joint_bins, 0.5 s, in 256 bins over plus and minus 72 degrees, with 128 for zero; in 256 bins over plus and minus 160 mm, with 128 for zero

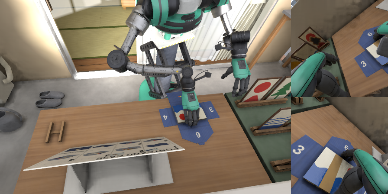R joints 36 52 -45 119 23 -81 68, 492 -208 14, -2 4 -100, 96 -28 -3, 96, tips 16 -18 120, 21 113 121, 4 114 121, -12 113 118, -28 107 100. L joints 49 14 -43 112 21 -96 34, 503 -8 126, -1 -1 -100, -95 31 0, 96, tips 15 12 123, 21 -106 124, 4 -106 125, -13 -107 122, -28 -104 102. Torso joints 217. Base. Camera 756 -620 695, -53 30 -79, 48 88 2

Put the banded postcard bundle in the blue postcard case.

130 129 130 131 131 124 127 255 128 128 128 128 127 128 128 127 128 128 128 128 128 128 128 128 128 128 128 128 128 128 255 128 128 128 128 128 128 128 128 128 128 128 128 128 128 128 128 128 128 128
